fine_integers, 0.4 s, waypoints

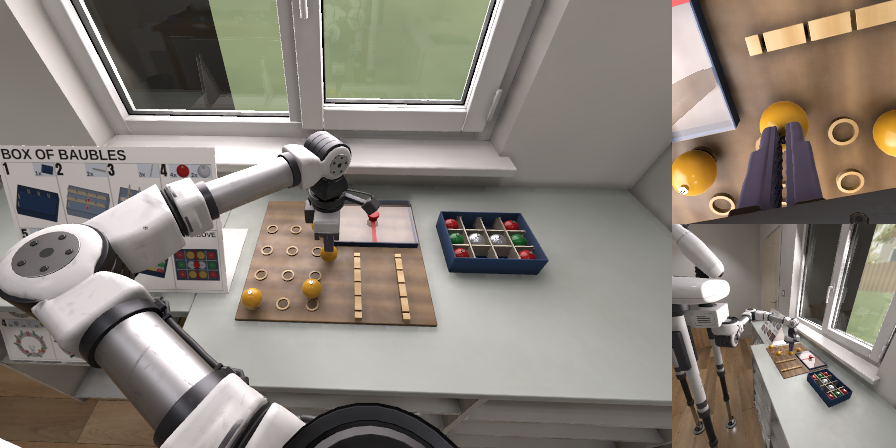R 659 156 63, 0 0 -100, -97 -24 0, 5. Base. Head 16 45. Camera 248 22 559, 68 19 -71, 28 -96 0
65940,15606,6338,24750,-19329,31,529,0,0,0,2790,7870

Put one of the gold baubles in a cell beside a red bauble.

67952,12039,11842,24761,-19317,19,650,-2,24,1,2795,7870
